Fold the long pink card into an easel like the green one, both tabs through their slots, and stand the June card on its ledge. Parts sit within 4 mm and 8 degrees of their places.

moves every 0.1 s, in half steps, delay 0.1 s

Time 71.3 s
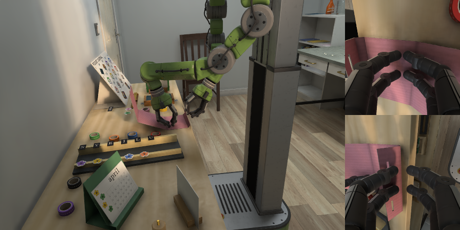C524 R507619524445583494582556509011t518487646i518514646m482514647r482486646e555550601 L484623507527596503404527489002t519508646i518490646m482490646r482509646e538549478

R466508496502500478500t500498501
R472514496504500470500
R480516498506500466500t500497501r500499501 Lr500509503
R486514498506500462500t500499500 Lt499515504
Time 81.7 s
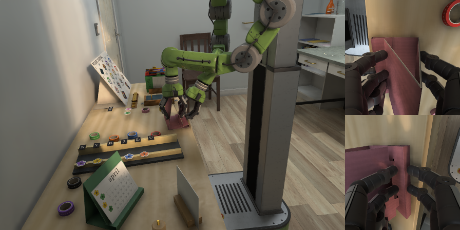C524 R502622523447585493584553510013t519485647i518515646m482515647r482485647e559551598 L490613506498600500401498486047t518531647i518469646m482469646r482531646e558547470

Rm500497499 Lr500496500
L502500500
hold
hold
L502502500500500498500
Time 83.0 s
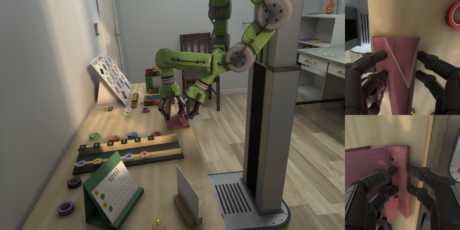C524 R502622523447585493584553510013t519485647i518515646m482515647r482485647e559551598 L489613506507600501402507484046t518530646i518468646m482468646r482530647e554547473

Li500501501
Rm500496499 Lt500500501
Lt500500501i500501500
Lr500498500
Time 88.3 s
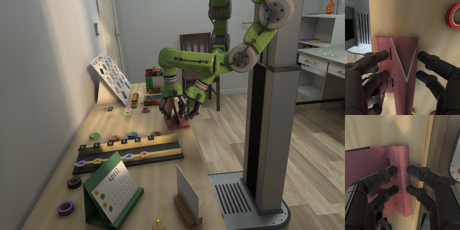C524 R502622523447585493584553510013t519485647i518515646m482514647r482485646e559551598 L489613506505600501402505483045t518531646i518470646m482471645r482532646e556547471

Rm500501500 L496496500502498490500t500501501m500498501
Li500497500m500497501r500501500
L500498500t500502501
hold
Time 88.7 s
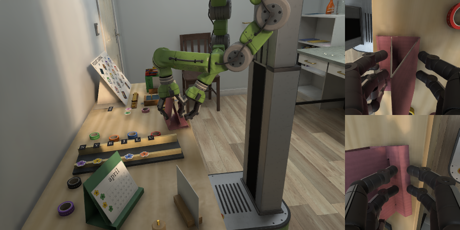C524 R502622523447585493584553510013t519485647i518515646m482515647r482485646e559551598 L489612506511599502402511482048t518532647i518468646m482468646r482532646e552546473

hold
L500492500502500494500
L498482502502500488500
L494474504504498482500
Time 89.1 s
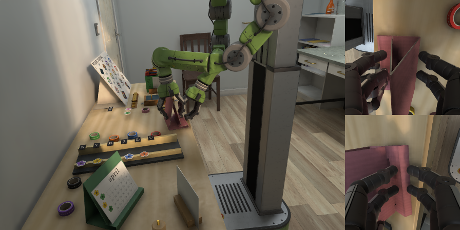C524 R502622523447585493584553510013t519485647i518515646m482515647r482485646e559551598 L489610506514599503403515482049t518533647i518467646m482468646r482533646e550545474

L492470506504498478500t500497500i500502501m500502501r500498501
L492470510504500476500t500491500i500508501m500508501r500492501
L492472512504500474500t500488500i500511500m500512500r500489500
L492474516506500472500t500498499i500503499m500503499r500497499
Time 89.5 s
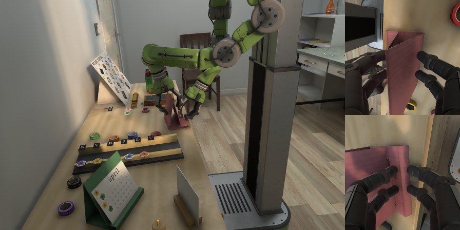C524 R502622523447585493584553510013t519485647i518515646m482515647r482485646e559551598 L487605508531595505407531482036t518525647i518473647m482474647r482527647e540541478

L492474516506500474500t500495499i500508498m500509498r500492498
L494480514504500478500t500497500i500504500m500504500r500496500
L494486510504500484500t500497500i500504500m500504500r500496500
Lt500495499i500507499m500507499r500493499
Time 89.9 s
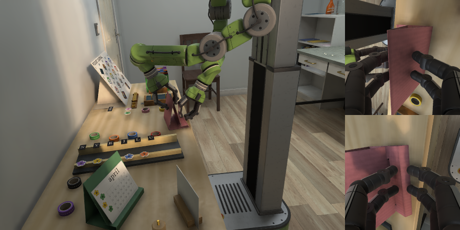C524 R501622523447585493584553510013t519485647i518515646m482515647r482485646e559551598 L486601511544589508412545483027t518521646i518479646m482480646r482521646e532537480

Lt500501500i500499500m500499500r500501500
Lt500497499i500504499m500504499r500496499
L500498500t500501501i500498501m500498501r500502501
L498498500t500498500i500503500m500504500r500497500
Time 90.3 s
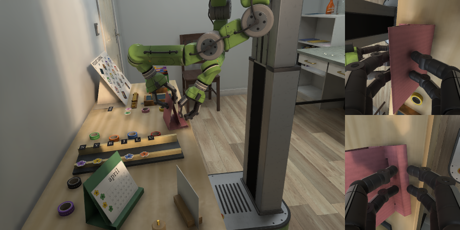C524 R502622523447585493584553510013t519485647i518515646m482515647r482485646e559551598 L486600512546588509413547483022t518519646i518482645m482482646r482519646e529536481

L494498498t500496499i500506498m500507498r500493498
L494498496t500501501i500499501m500498501r500501501
L492498498t500502501m500496501r500503501
L492498498i500495502m500494501
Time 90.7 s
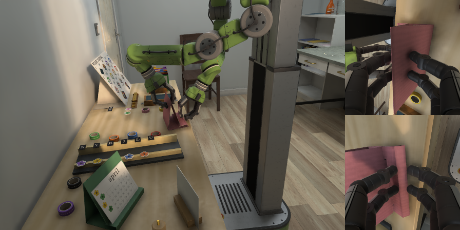C524 R501622523447585493584553510014t519485647i518515646m482515647r482485646e559551598 L484600511546588509413547484022t518519646i518482646m482482647r482518646e528536481

L492498498i500498500m500497500
Li500499500m500499500
L498500498
hold
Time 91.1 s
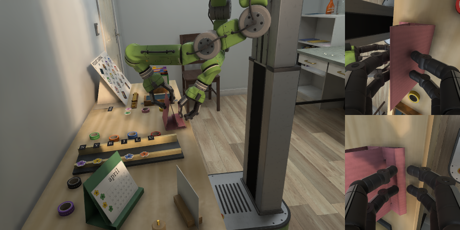C524 R501622523447585493584553510014t519485647i518515646m482515647r482485646e559551598 L483600511546588509413547484024t518520647i518480647m482479647r482520646e526535481

hold
hold
R498498498502500496500 L502498502500504500500
R496498498502500492500 L504498504500508500500
R494498496502498486500 L504498506500508500500
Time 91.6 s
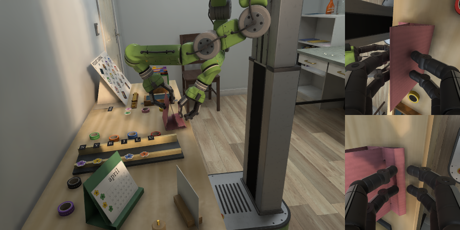C524 R501622523448585494585552510014t519485647i518515646m482515647r482485646e559551598 L483600511546588508413547484024t518520647i518480647m482479647r482520646e526535482

R490496496504498482500 L502500508
R490496496504498482500 L500498514500502500500
R492496496504498482500 L498498518
R494498498502498486500 L498500522
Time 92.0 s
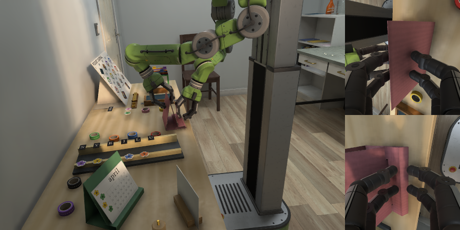C524 R499622523458591495590542512014t519485647i518515646m482515647r482485646e562552593 L483600513547588506413547488024t518520647i518480647m482479647r482520646e525535483

R496500498500500492500 L498500522
R500504500500500496500 L500498518
R502504500 L500498512
R502504500502500498500
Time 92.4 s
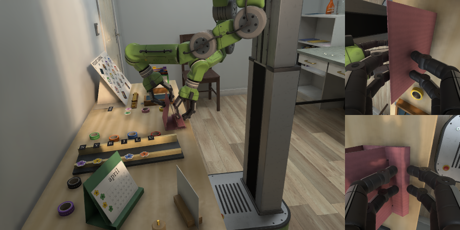C524 R498622522465594495593535513014t519485647i518515646m482515647r482485646e562553589 L482600517547588506413547488024t518520647i518480647m482479647r482520646e524535485

R502506500r500500501 L502500502
L500500500
hold
Rr500501501 L498498498
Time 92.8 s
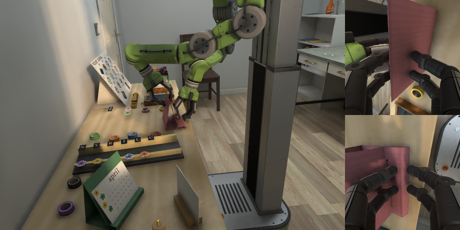C524 R499622522466594495593535513014t519485647i518515646m482515647r482485646e562553589 L482600518547588506413547488024t518520647i518480647m482479647r482520646e523535485

L496498498
L492498498
L492498496i500501500
L490496496m500502499
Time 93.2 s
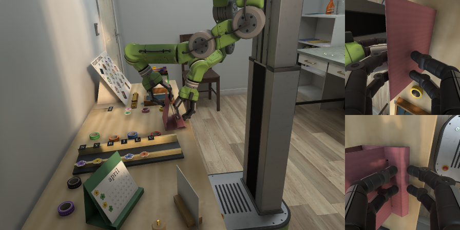C524 R499622522466594495593535513014t519485647i518515646m482515647r482485647e562553589 L481600518547588506413547488026t518520647i518478647m482478647r482520647e522535485

L490496498i500503499m500503499
Rr500504500 L490498498m500504499
L492498498i500504499
Rr500507499 L494496498m500505499
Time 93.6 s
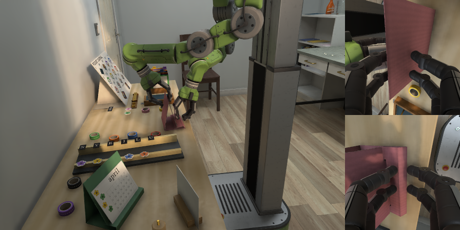C524 R498622522465594495593535513014t519485647i518515646m482515647r482481648e562553589 L479600518547588506413547488027t518520647i518477647m482477647r482520646e521534486

Rt500501499r500508498 L494498498i500505498m500506498
Rr500509497 Li500506498
Rr500510497 Lm500507498
Rr500511496 Li500507498m500507498
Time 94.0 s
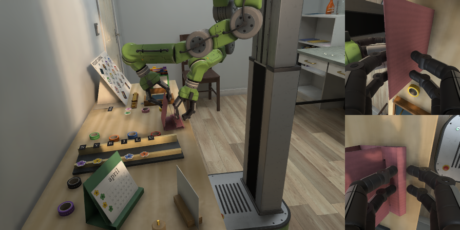C524 R498622522465594495593535513013t519486646i518515646m482515647r482481648e562553589 L479600518547588506413547488027t518520647i518477647m482477647r482520646e520534486

Rr500512496 Lm500507498
Li500507498m500508498
Rr500513496 L502498500i500508498
R504506500r500514495 L504498500m500509497
Rt500500501r500515495 L506498498
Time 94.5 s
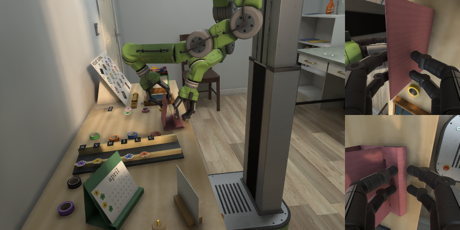C524 R498622522465594495593535513013t519486646i518515646m482515647r482481648e562553589 L479600518547588506413547488025t518520647i518479647m482479647r482520647e520534486

R504502500 L508498498i500507498
R502500502r500513495
R500498502r500511496
R496498500 L502500498i500503499
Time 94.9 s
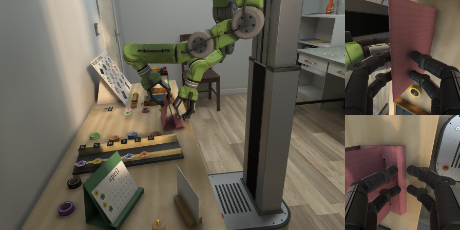C524 R498622522466594495593535513013t519486647i518515646m482515647r482492644e561553588 L480599518547588506413547488020t518520647i518484646m482484645r482520647e522534485

R492498496500500498500r500496502 L504500500i500497501m500497501
R494498498r500491503 Li500495501m500495502
R496500498500502498500r500490503 Lm500495502
Rr500493502 Li500497501
